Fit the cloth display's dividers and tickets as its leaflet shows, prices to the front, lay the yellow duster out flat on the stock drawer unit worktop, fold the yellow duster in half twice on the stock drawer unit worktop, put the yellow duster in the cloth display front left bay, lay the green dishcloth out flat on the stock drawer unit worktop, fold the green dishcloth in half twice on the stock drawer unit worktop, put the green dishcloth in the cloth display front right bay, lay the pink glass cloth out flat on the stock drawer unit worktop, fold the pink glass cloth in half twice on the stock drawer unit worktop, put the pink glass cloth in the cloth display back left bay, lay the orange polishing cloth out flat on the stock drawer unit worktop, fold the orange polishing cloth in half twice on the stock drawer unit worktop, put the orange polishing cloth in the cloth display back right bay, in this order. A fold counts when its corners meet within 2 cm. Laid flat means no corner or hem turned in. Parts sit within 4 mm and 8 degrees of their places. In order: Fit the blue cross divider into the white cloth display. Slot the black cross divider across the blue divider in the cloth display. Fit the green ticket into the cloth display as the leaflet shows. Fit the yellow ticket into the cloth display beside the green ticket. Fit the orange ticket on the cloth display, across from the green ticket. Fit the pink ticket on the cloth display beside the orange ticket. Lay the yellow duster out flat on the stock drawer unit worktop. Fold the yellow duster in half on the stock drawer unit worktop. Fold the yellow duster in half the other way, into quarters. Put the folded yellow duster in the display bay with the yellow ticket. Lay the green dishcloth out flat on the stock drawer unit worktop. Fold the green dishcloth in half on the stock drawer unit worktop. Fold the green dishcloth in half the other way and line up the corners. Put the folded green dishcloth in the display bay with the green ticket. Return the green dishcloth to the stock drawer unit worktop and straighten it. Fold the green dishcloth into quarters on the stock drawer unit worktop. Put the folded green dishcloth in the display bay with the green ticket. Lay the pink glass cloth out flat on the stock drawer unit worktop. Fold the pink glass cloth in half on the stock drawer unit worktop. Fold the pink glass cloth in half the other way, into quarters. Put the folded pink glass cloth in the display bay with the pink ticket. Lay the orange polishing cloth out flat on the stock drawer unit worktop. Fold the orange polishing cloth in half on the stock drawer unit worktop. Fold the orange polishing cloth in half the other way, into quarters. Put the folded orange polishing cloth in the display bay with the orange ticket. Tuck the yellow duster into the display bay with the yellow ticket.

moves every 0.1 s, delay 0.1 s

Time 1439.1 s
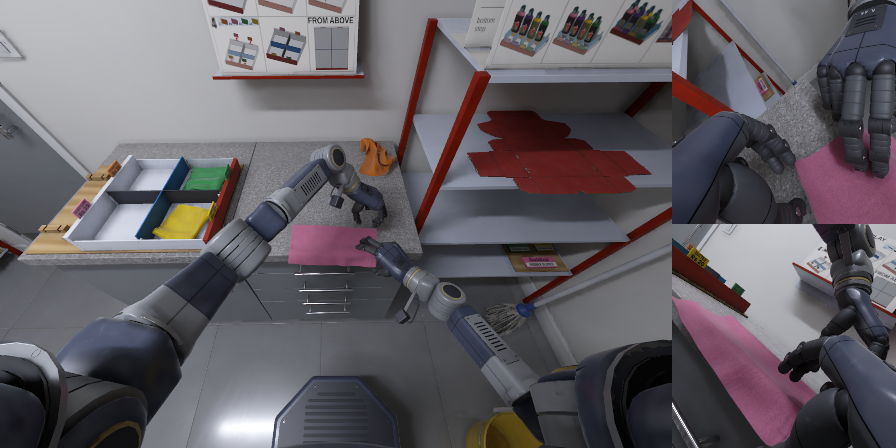C552 R524659342454573550451432554074t515502625i524591626m507591625r491540566l479539559e591623234 L523647366501600499400501506031t515476625i524430625m507430625r490460566l479461559e455596307 E500552

L497506491t500499500m500501500
L497507492
L497509492
L498509494
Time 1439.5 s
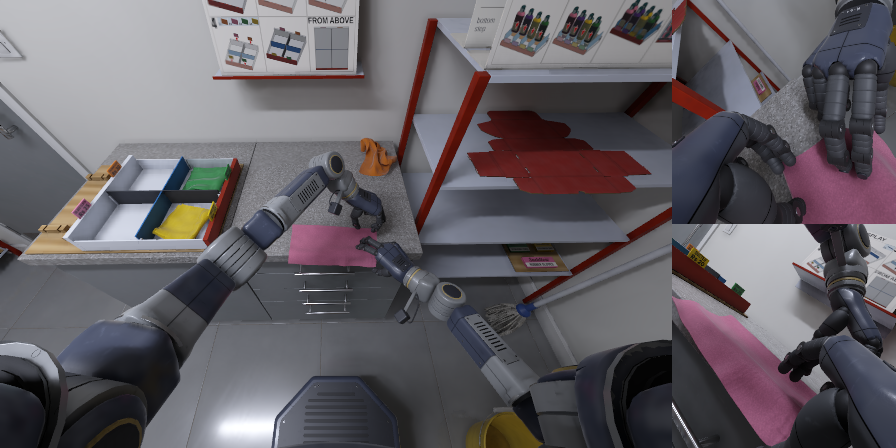C552 R524659342454573550451432554074t515502625i524591626m507591625r491540566l479539559e591623234 L522650363500600499400500506030t515476625i524431625m507431625r490460566l479461559e453599305 E500552

L498510495
L499508497
L499505498
L499503498
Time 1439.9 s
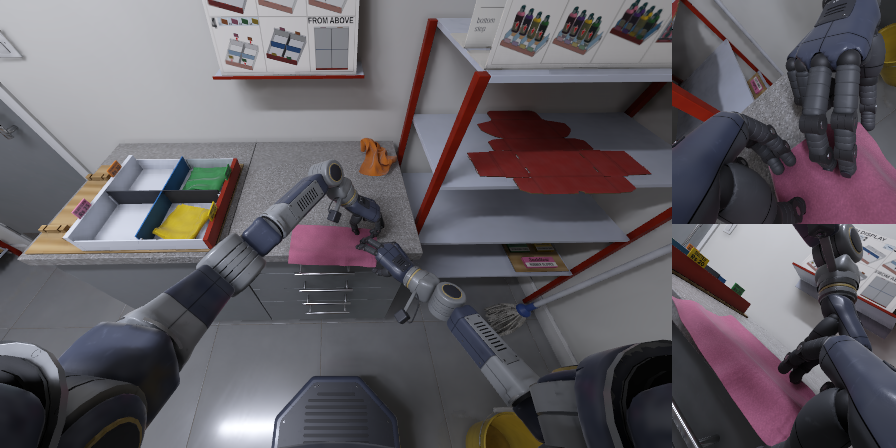C552 R524659342454573550451432554074t515502625i524591626m507591625r491540566l479539559e591623234 L522654362501600499400501506030t515475625i524431625m507431625r490460566l479461559e452602304 E500552

Lm499499500
L499500500
L499500502
L499499503
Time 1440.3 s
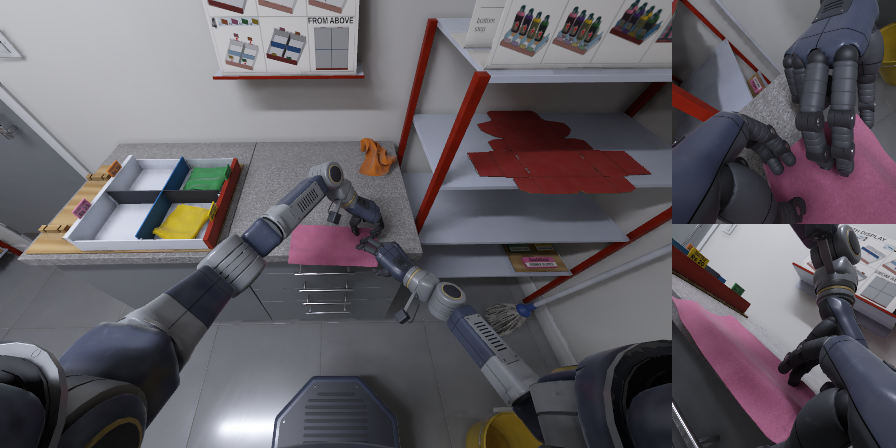C552 R524659342454573550451432554074t515502625i524591626m507591625r491540566l479539559e591623234 L522655362501600499400501506030t515475625i524431625m506431625r490460566l479461559e453602304 E500552

L500499503
L500499504
L499499504
L499500502
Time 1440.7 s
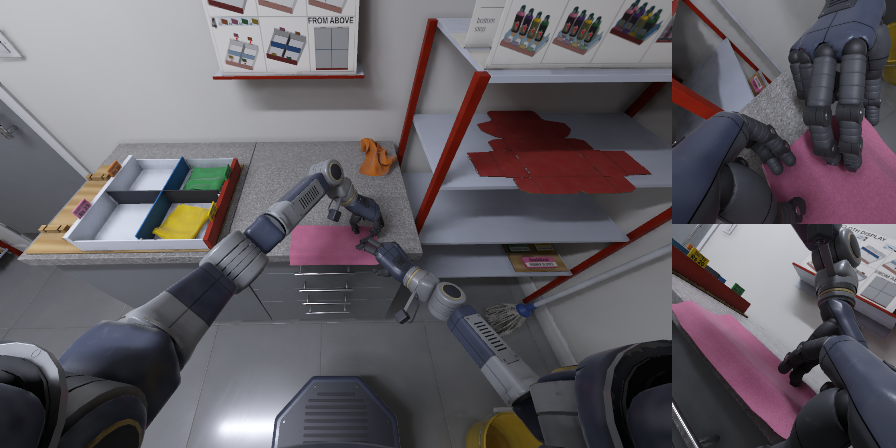C552 R524659342454573550451432554074t515502625i524591626m507591625r491540566l479539559e591623234 L522655364501600499400501506030t515475625i524431625m506431625r490460566l479461559e455600305 E500552

L499500501m501499501
hold
hold
L499499499
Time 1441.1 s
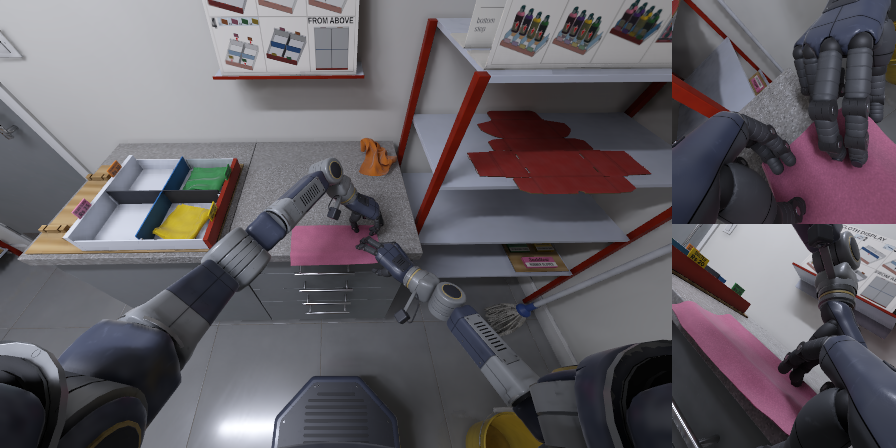C552 R524659342454573550451432554074t515502625i524591626m507591625r491540566l479539559e591623234 L522655365501600499400501506030t515475625i524431625m507430626r490460566l479461559e455599305 E500552

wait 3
L499501499m500500499
L499502499
Lm499500500
L499501499
hold
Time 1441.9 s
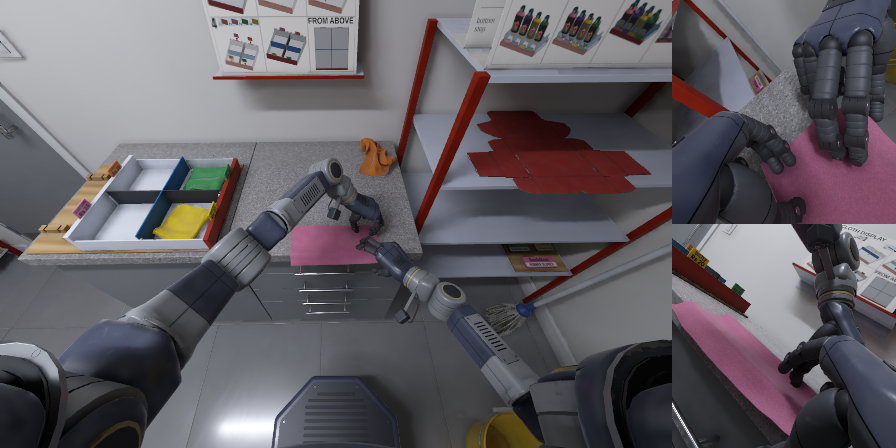C552 R524659342454573550451432554074t515502625i524591626m507591625r491540566l479539559e591623235 L522655365501600499400501507030t515476625i524431625m506431625r490460566l479461559e455599306 E500552

hold
L498502500
L498502501
L498501502
L497501503
L497501504
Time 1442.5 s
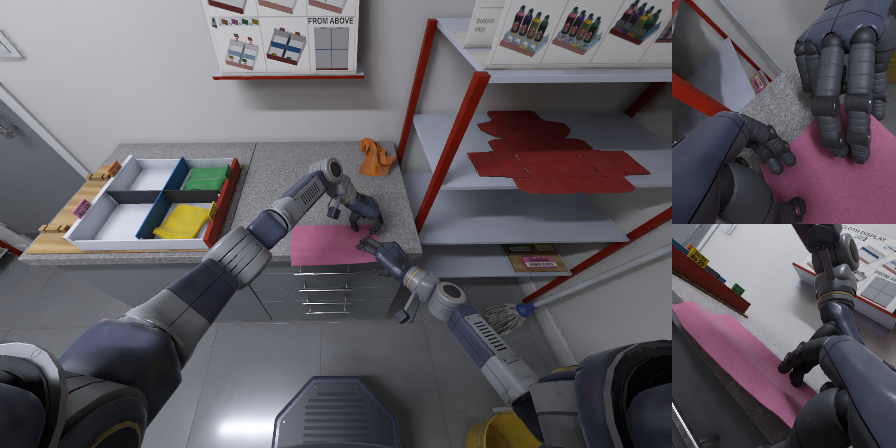C552 R524659342454573550451432554074t515502625i524591626m507591625r491540566l479539559e591623235 L521655366501600499400501506030t515475625i524431625m506431625r490460566l479461559e456598306 E500552

L496501504
L496501504
L496501505
L497501504t500501500m500499501
